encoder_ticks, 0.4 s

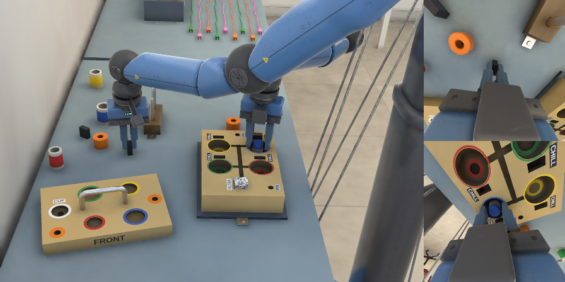R joints -45 -22 124 0 -103 -30, 235 -61 69, 0 0 -100, 97 -25 0, 34. L joints -32 36 46 4 -78 -49, 552 -100 33, 2 -10 -99, -98 -18 0, 12. Torso joints 795. Base. Camera 398 1070 827, -4 -83 -56, -100 2 4
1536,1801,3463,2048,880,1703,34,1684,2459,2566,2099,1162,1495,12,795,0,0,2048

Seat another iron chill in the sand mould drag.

1569,1807,3502,2048,836,1692,34,1681,2425,2644,2096,1122,1532,0,795,0,0,2048
